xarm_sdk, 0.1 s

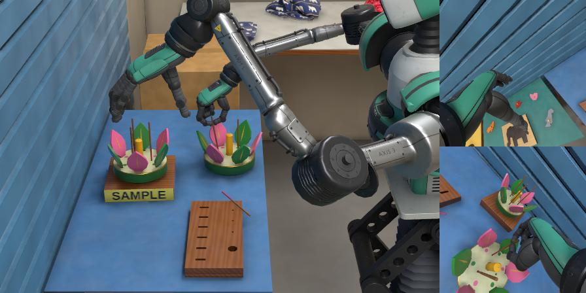R 482 -448 937, -1 -1 -100, 96 26 -1, 0, tips 18 37 106, 19 52 108, 6 45 62, -10 43 56, -22 42 51. L 555 246 1306, 1 0 -100, -100 0 -1, 96, tips 15 12 123, 21 -106 124, 4 -106 125, -13 -107 122, -28 -104 102. Base. Camera 396 1381 1831, 3 -88 -47, -100 -3 -1
right.set_servo_cartesian([482.4, -447.6, 937.3, -179.2, 0.1, 105.2])
right.set_gripper_position(0)
right.move_thumb(17.5, 37.2, 106.1)
right.move_index(19.0, 52.2, 108.0)
right.move_middle(6.3, 45.2, 62.5)
right.move_ring(-9.8, 43.4, 55.6)
right.move_little(-22.1, 41.7, 50.8)
left.set_servo_cartesian([555.5, 246.0, 1306.2, -179.6, 0.0, -90.0])
left.set_gripper_position(850)
left.move_thumb(15.1, 12.0, 123.1)
left.move_index(21.1, -105.7, 124.2)
left.move_middle(4.0, -106.2, 125.3)
left.move_ring(-12.5, -106.9, 121.5)
left.move_little(-28.1, -104.4, 102.2)
base.move(0.0, 0.0, 0.0)

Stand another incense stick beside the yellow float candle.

right.set_servo_cartesian([477.4, -448.8, 935.0, -181.7, 0.2, 105.2])
right.move_thumb(18.5, 43.1, 103.7)
right.move_index(19.8, 46.2, 104.2)
right.move_middle(6.2, 44.4, 63.0)
right.move_ring(-9.9, 43.6, 55.5)
right.move_little(-21.8, 41.7, 50.7)
left.set_servo_cartesian([555.7, 246.2, 1306.0, -179.6, 0.0, -90.0])
